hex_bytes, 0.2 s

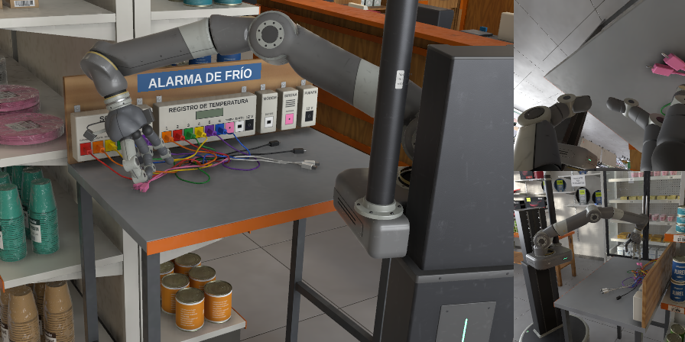R -228 613 1500, 36 91 -19, 11 16 98, 23, tips 0 -24 158, 30 125 157, 0 22 160, -30 124 157. Camera 687, 2 36 93, 100 -4 0

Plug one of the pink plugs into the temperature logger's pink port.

8688178F8813804828D99800800800800800800800800800800800800
